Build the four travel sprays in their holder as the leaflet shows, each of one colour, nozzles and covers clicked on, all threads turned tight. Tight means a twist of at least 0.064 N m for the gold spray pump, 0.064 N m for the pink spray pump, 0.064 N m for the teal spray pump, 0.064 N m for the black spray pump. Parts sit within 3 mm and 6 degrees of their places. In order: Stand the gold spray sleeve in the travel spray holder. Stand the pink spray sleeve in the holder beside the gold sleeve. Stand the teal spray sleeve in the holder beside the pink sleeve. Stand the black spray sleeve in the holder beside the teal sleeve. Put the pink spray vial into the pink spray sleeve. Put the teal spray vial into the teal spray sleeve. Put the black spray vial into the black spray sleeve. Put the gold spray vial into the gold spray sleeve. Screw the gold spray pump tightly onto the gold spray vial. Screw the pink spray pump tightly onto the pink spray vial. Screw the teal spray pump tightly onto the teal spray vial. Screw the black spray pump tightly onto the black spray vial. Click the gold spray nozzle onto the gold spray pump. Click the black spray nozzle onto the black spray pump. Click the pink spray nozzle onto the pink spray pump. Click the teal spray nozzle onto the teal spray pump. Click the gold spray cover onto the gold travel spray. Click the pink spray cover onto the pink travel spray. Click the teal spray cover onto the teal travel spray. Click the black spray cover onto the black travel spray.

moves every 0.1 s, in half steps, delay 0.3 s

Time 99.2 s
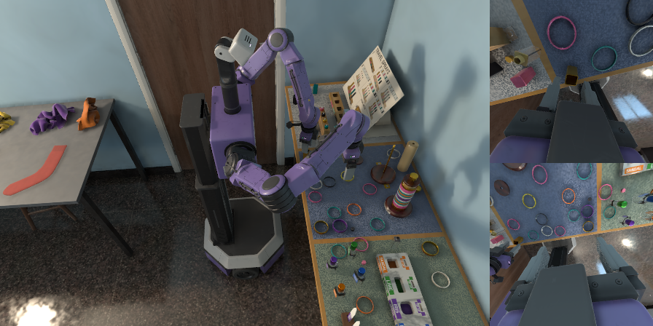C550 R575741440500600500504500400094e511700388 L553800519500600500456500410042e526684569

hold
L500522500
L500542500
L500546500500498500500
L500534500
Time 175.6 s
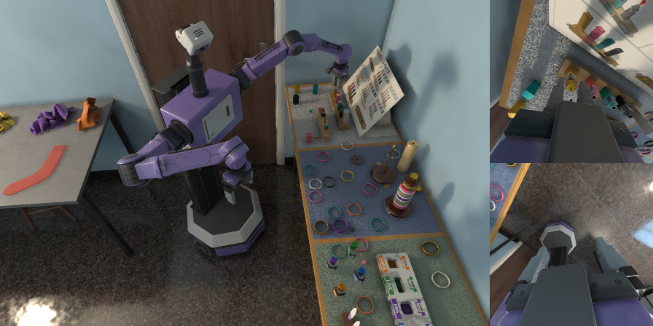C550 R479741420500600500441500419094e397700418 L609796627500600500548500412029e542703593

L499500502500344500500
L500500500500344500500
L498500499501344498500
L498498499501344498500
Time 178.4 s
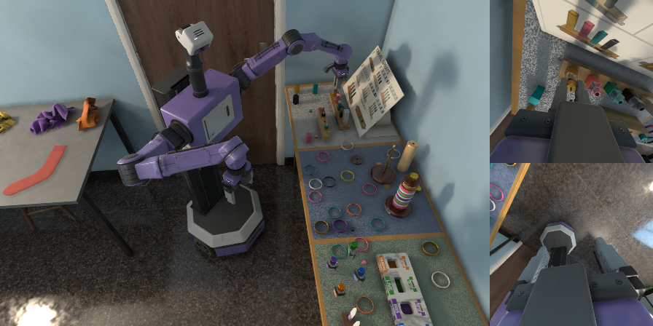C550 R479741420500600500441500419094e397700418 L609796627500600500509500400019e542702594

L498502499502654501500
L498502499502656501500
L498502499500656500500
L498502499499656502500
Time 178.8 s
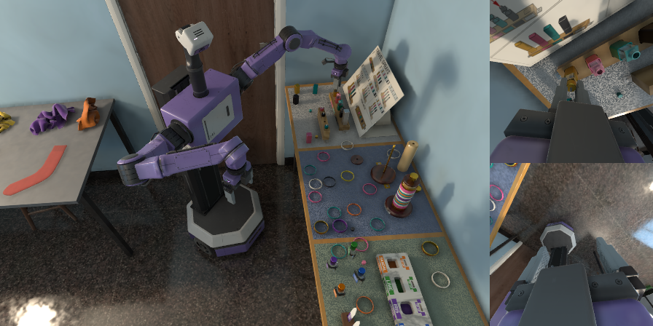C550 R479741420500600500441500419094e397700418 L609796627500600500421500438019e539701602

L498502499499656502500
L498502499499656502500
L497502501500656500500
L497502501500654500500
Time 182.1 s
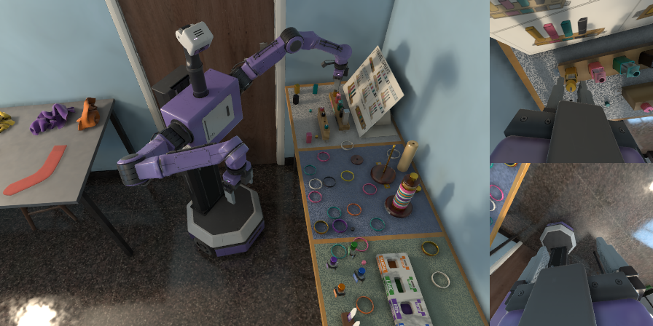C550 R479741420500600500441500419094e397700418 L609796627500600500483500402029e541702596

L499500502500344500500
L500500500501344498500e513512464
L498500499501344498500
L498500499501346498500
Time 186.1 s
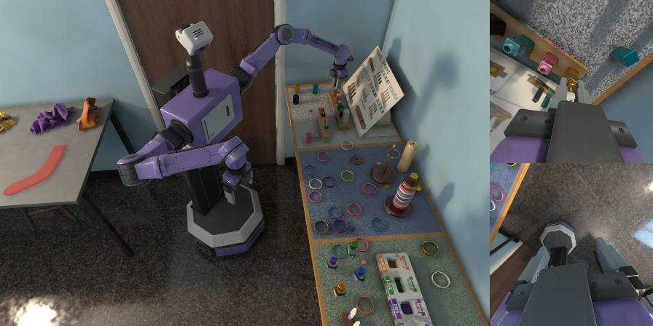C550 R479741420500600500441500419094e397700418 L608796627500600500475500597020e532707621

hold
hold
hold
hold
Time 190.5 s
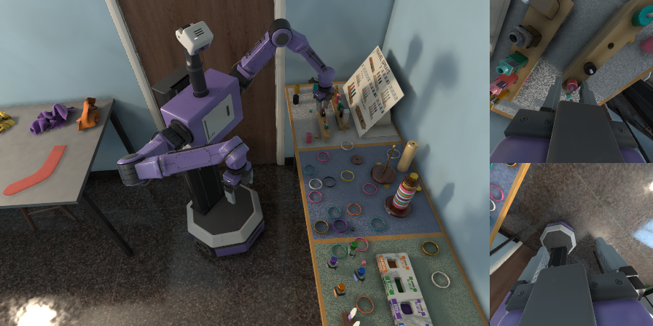C550 R479741420500600500441500419094e397700418 L582799586500600500414500449034e527681579

L500480500500480500500
L500458500500454500500
L500424500500420500500
L499400502500390500500
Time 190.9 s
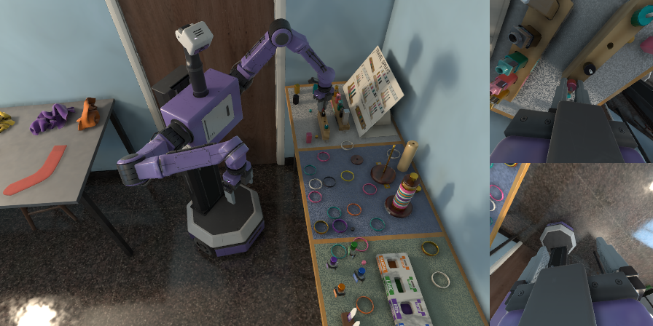C550 R479741420500600500441500419094e397700418 L582799586500600500414500449018e526681579

L502390501500370500500
L505400504498362499500
L515430511498360499500
L526460524498360499500e510520451
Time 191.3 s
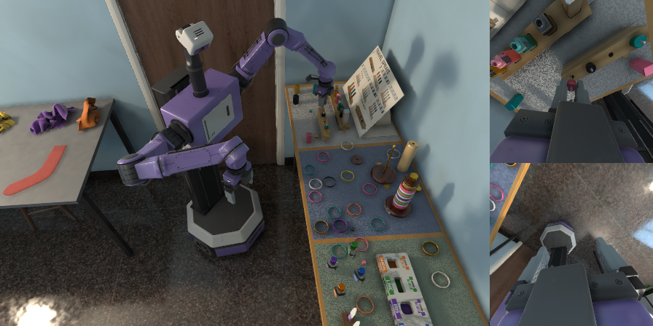C550 R479741420500600500441500419094e397700418 L582786587500600500447500415018e519676570

L538484536499358502500
L547496545499358502500
L552500549500358500500
L553500552501360498500
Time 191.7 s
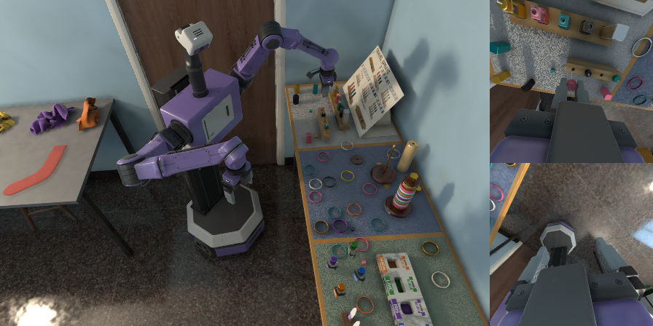C550 R479741420500600500441500419094e397700418 L584775588501600500514500401018e517676564

L553500552501360498500
L553500552501360498500e552548507
L554500550501358498500e550550511
L553500552500358500500e550550517
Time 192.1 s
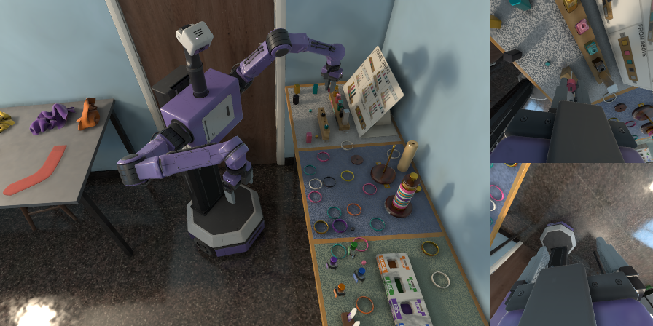C550 R480741420500600500441500419094e397700418 L592775596499600500582500443018e525683561

L552500549500358500500e545548526
L550500548501360498500e541544530
L540500541501368498500e534540527
L531500532501380498500e525532521
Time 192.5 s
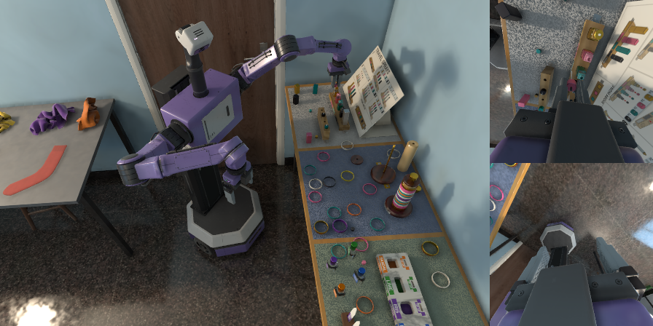C550 R479741420500600500441500419094e396700418 L602775605499600500596501530018e535693564

L520504518501410498500e517524510
L511508510501442498500
L503512504500472500500
L500510500
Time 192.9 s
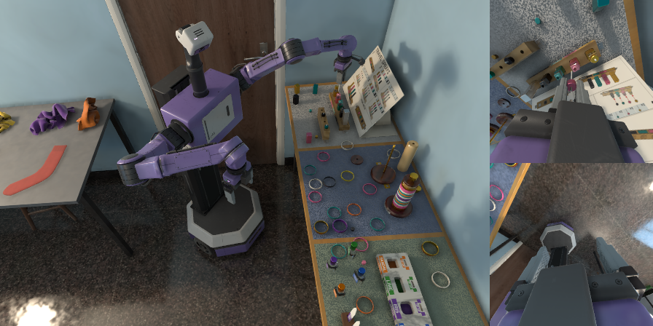C550 R479741420500600500441500419094e397700418 L608775612500600500550500586018e540699568

hold
hold
L500502500
hold
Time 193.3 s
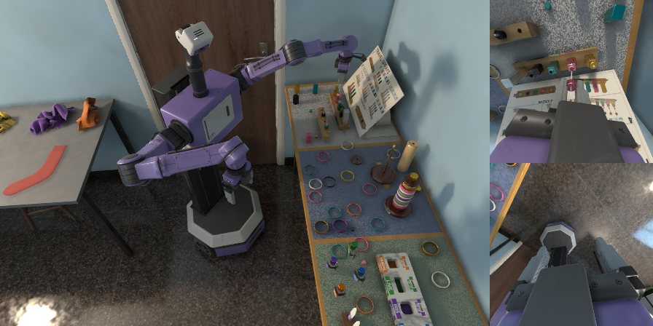C550 R479741420500600500441500419094e397700418 L609776613500600500534500594018e541700569

hold
L499504502500500500504
L499508502
L497522501
L499538502
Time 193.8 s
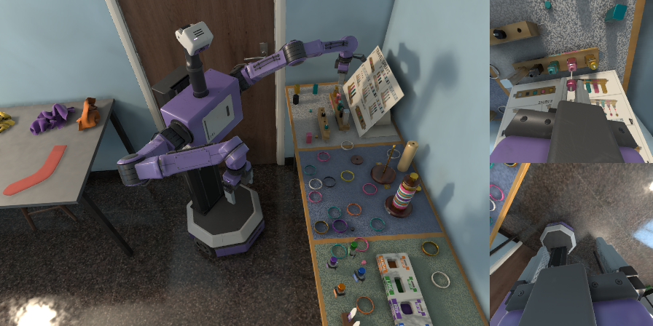C550 R479741420500600500441500419094e397700418 L609777613500600500534500594018e541700569

L499558502
L499570502
L500572500
L500564500e515532496
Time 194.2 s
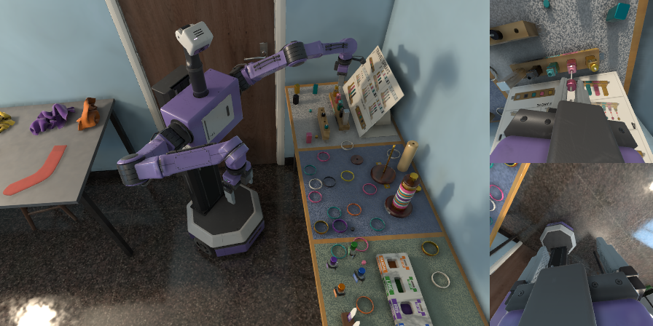C550 R479741420500600500441500419094e397700418 L609781613500600500534500594019e542701569

L500550500e512528494
L498534499500508500500
L498520499500550500500
L498508499500598500500
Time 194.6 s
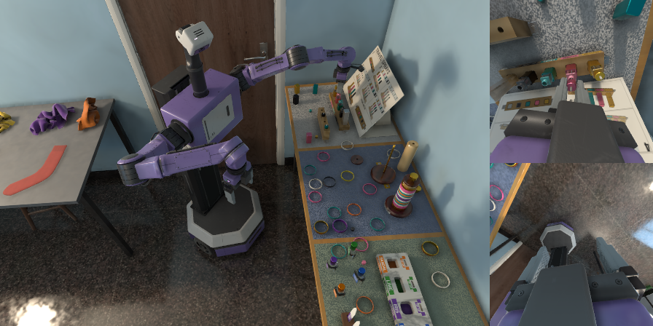C550 R479741420500600500441500419094e397700418 L609792613500600500534500594019e544706569

L498502499500634500500e497488512
L498502499500650500500
L500502500500654500500
L500502500500656500500e497486516
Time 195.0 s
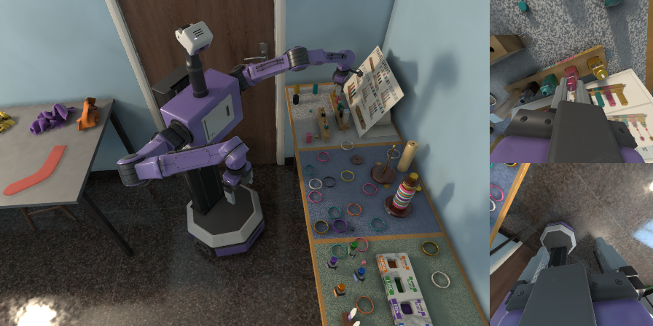C550 R479741420500600500441500419094e397700418 L609795613500600500562500579019e545708569

L498502499500656500500
L497502501500656500500
L497502501500656500500
L499502502500656500500e494486526
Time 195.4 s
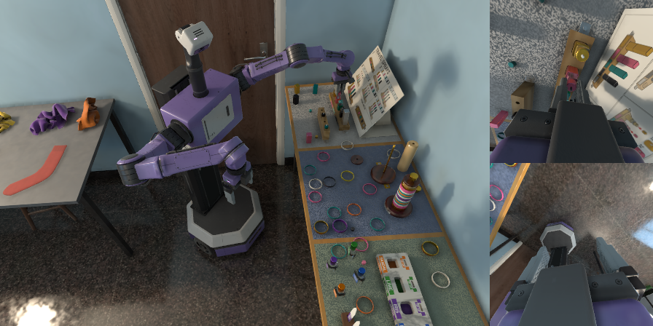C550 R479741420500600500441500419094e397700418 L609796613500600500600500503019e544706572

L499502502500656500500
L499502502500656500500
L499500502502656501500
L499500502502656501500
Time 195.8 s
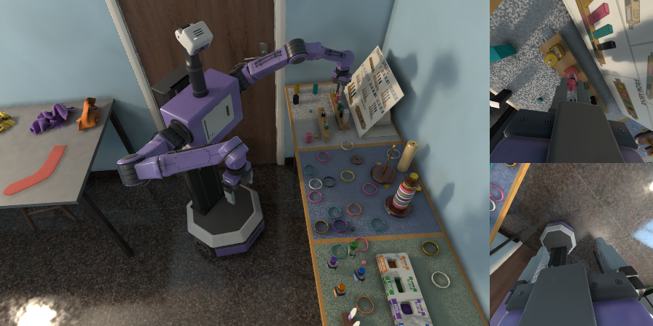C550 R479741420500600500441500419094e397700418 L608796613500600500565500424019e543703576

L501500503500656500500e492488536
L502500501499656502500
L502500501499656502500
L500500500500654500500
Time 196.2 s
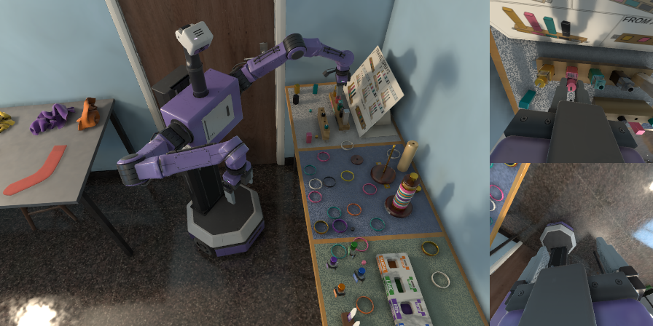C550 R479741420500600500441500419094e397700418 L608796613500600501481501402019e542700581

L500500500500654500500
L500500500500656500500
L500500500500656500500
L500500500500656500500e489502552
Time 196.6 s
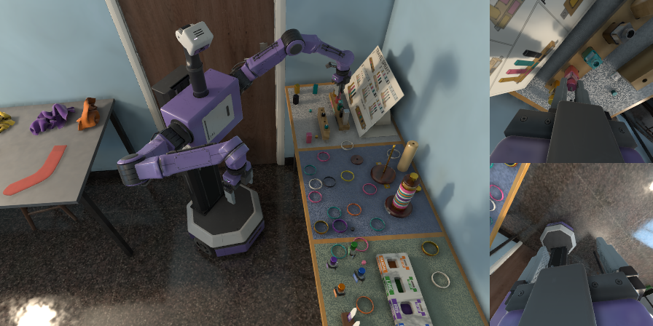C550 R479741420500600500441500419094e397700418 L609796613500600500412500453019e541698588

L500500500500654500500
L501500498499654502500
L501500498499656502500
L501500498500648500500
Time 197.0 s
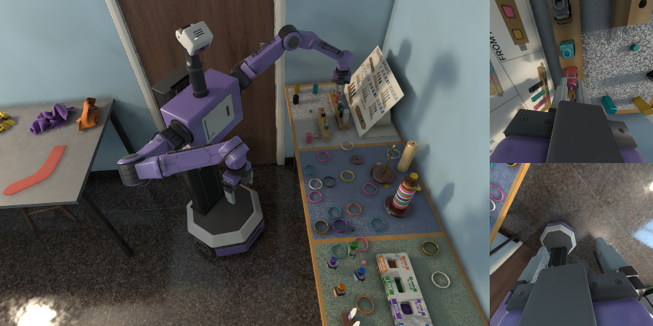C550 R479741420500600500441500419094e397700418 L609796613501600500413500550019e538698599

L500500500500606500500
L500500500500558500500
L500500500500520500500
hold
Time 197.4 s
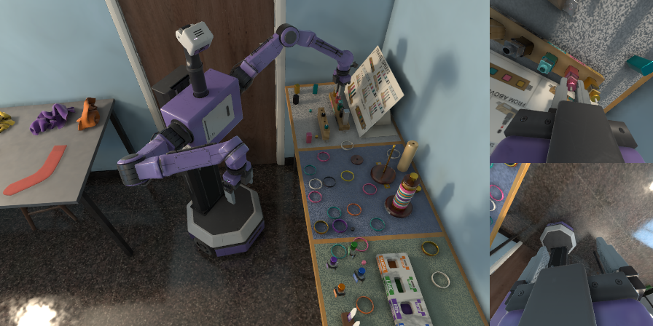C550 R479741420500600500441500419094e397700418 L609796613500600500478500597019e536700608

hold
hold
L500500500500500500510
hold
hold
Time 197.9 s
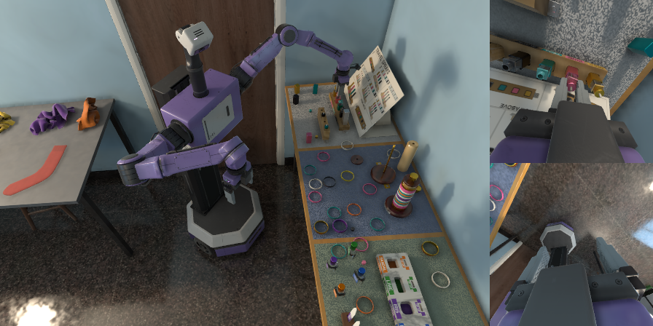C550 R479741420500600500441500419094e397700418 L609796613500600500487500599019e535701609

hold
L500498500500472500500
L499498502500426500500
L499498502500380500500
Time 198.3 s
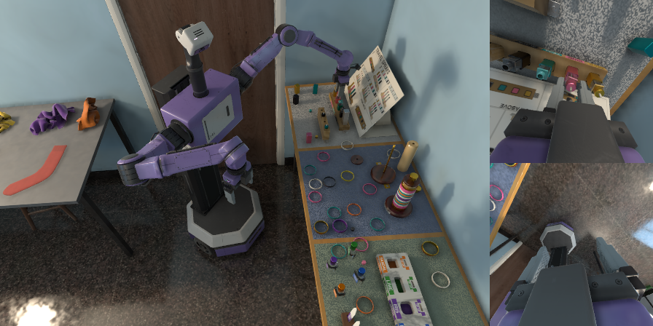C550 R479741420500600500441500419094e397700418 L609796613500600500487500599029e535701609

L500500500500356500500e515484441
L498500499500346500500
L500500500500346500500
L497500501500344500500
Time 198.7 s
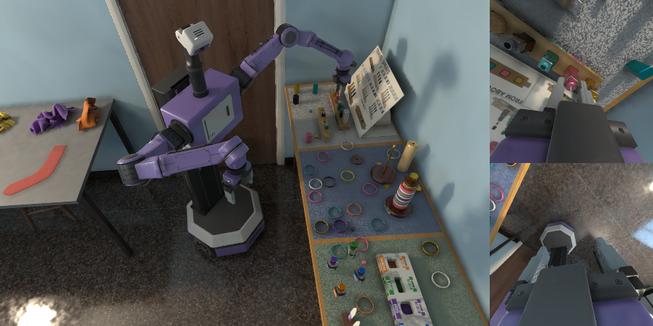C550 R479741420500600500441500419094e397700418 L609796613500600500438500578029e537699603

L497500501500346500500
L497500501500344500500
L498498499500346500500
L498498499500344500500e512510446
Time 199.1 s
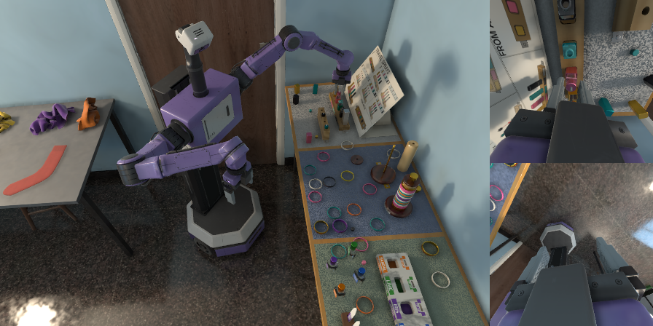C550 R479741420500600500441500419094e397700418 L609796613500600500400500500029e539698594

L499500497500346500500
L499500497500344500500
L499500497500346500500
L500500500500344500500
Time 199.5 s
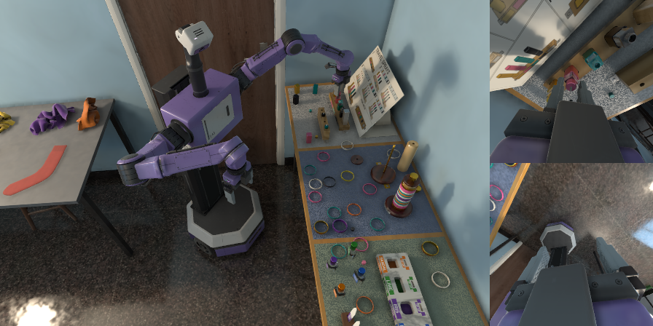C550 R479741420500600500441500419094e397700418 L608796613500600500429500430029e540698588

L500500500500344500500
L501500498500344500500e510518465
L501500498498346499500
L501500498498346499500
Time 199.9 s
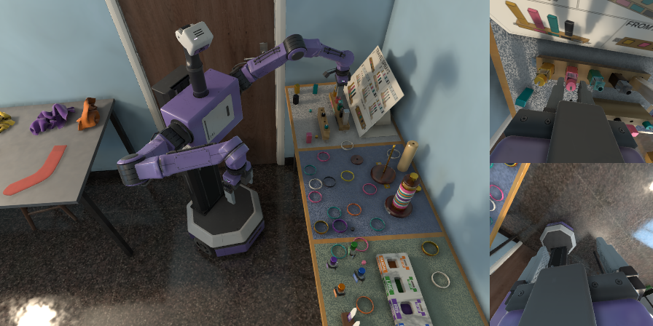C550 R479741420500600500441500419094e397700418 L608796613500600500510500400029e542700580

L502500501500344500500e507520472
L502498501500344500500
L503500499500344500500
L503500499500346500500e505518480
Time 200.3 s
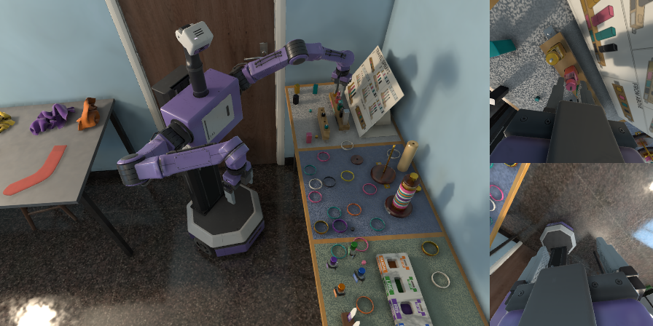C550 R479741420500600500441500419094e397700418 L609796613500600500589500455029e544704574

L503500499500346500500
L501500503500344500500
L502500501501344498500e503514484
L499500502501370498500
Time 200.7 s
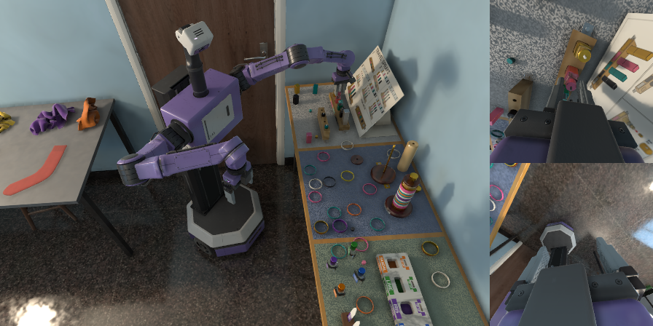C550 R479741420500600500441500419094e397700418 L609796613499600500591501541029e545707570

L500500500500418500500
L500498500500464500484
hold
hold
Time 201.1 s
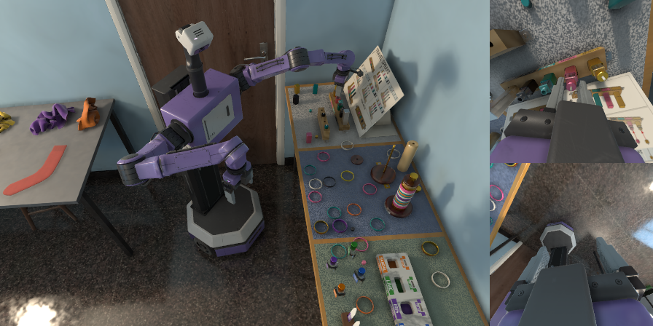C550 R479741420500600500441500419094e397700418 L609796613500600500538500593029e545709568

hold
L500500500500526500500
L498500499500574500500e499496502
L498500499500618500500
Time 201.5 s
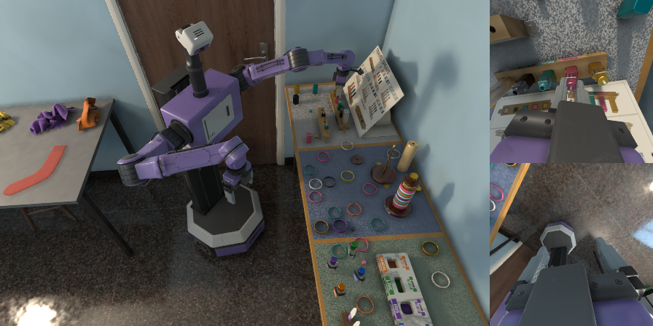C550 R479741420500600500441500419094e397700418 L609796613500600500534500594019e545709569

L498500499500644500500
L498500499500652500500e496486514
L498500499500656500500
L497500501500656500500
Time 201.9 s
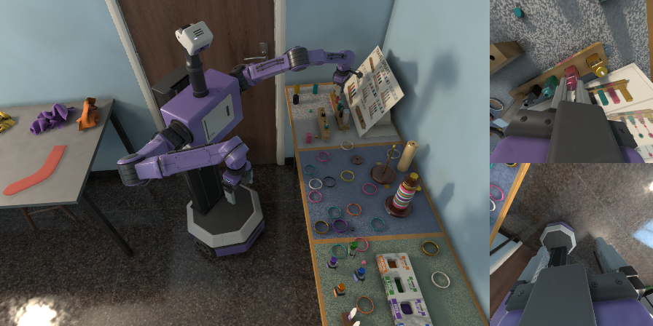C550 R479741420500600500441500419094e397700418 L609796613500600500570500572019e545708569

L499500502500656500500e493484519
L499500502500656500500
L499500502500656500500
L499500502500656500500e493484523
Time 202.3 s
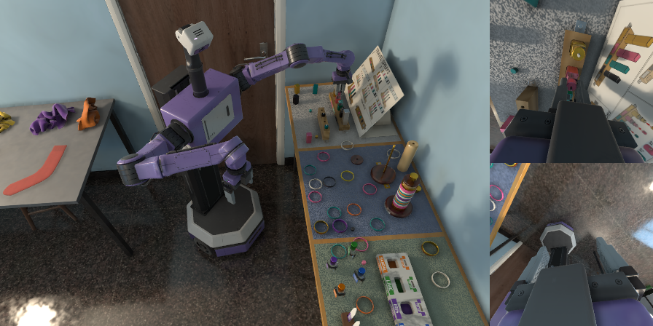C550 R479741420500600500441500419094e397700418 L609796612500600500600500491019e544706572

L499500502500656500500
L499500502500656500500
L499500502500656500500
L500500500500656500500
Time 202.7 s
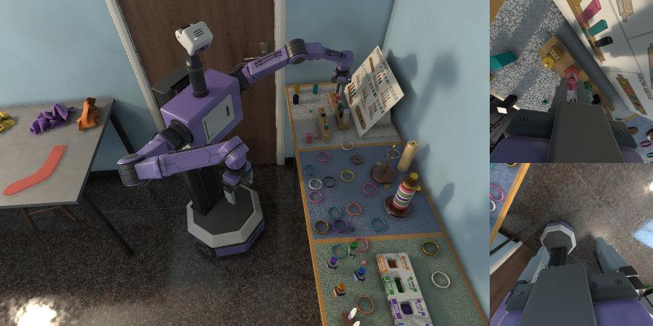C550 R479741420500600500441500419094e397700418 L608796613500600500546500411019e543702577

L499500502500656500500e492488536
L500500500500656500500
L500500500500656500500
L502500501500654500500
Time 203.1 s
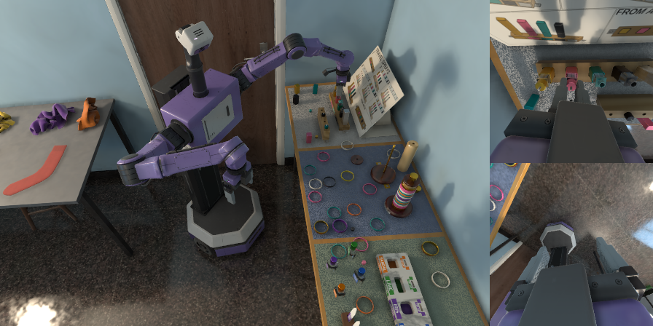C550 R479741420500600500441500419094e397700418 L608796613500600500460500409019e542699583

L502500501500654500500
L502500501500654500500
L500500500500656500500e490500549
L501500498500656500500
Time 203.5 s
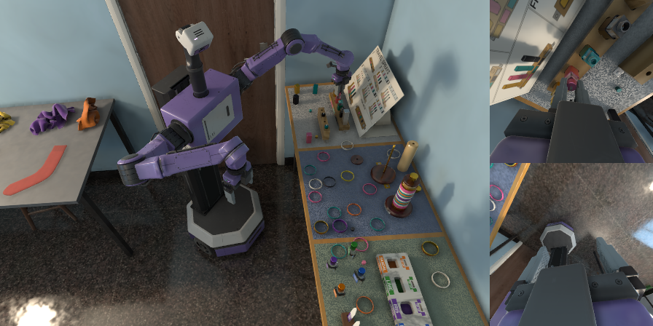C550 R479741420500600500441500419094e397700418 L609796613500600500404500474019e540698591

L501500498500656500500
L501500498500656500500
L501502498500656500500
L500502500500628500500
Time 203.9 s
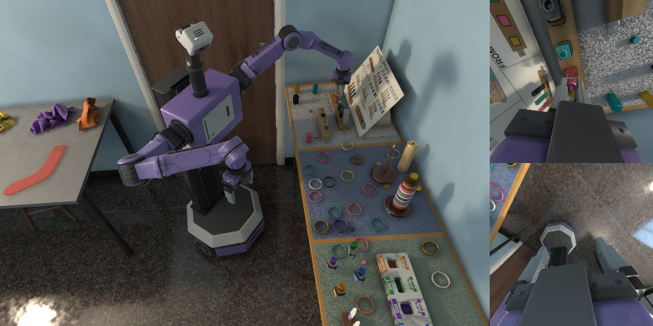C550 R479741420500600500441500419094e397700418 L609796613500600500413500549019e538698597

L500500500500580500500
hold
hold
hold
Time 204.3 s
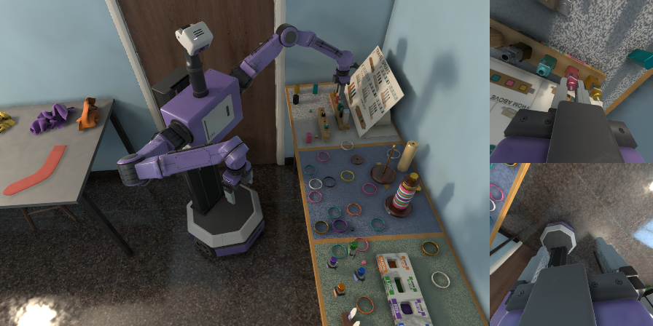C550 R479741420500600500441500419094e397700418 L609796613500600500478500597019e536700606

hold
L500500500500500500510
hold
hold
hold
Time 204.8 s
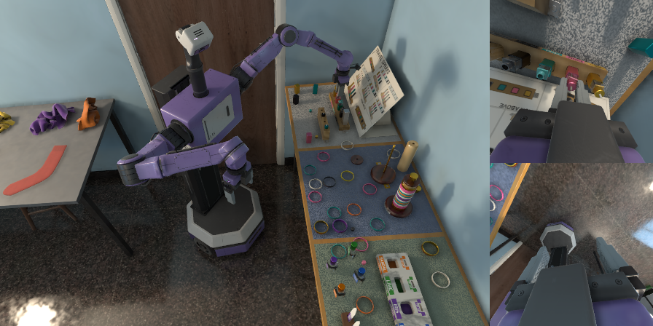C550 R479741420500600500441500419094e397700418 L609796613500600500486500599019e536700608

L500500500500474500500
L499500502500426500500
L499500502500382500500
L499500502500356500500e515486441
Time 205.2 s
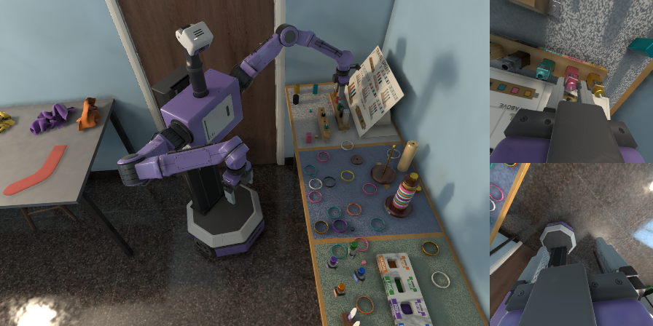C550 R479741420500600500441500419094e397700418 L609796613500600500486500599029e536700608

L498500499500348500500
L497498501500346500500
L498498499500344500500
L500498500500344500500
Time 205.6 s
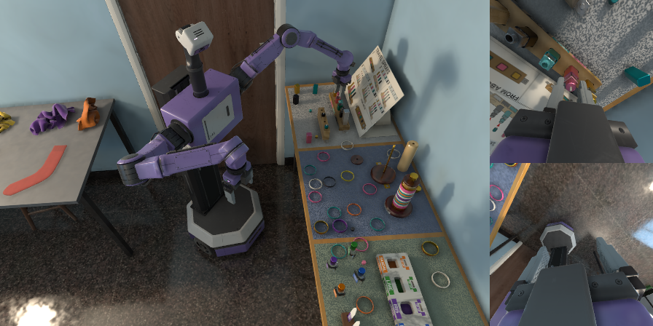C550 R479741420500600500441500419094e397700418 L609796613500600500429500571029e538698599

L498500499500344500500
L498500499500346500500
L498500499500346500500e511510448
L498500499500346500500
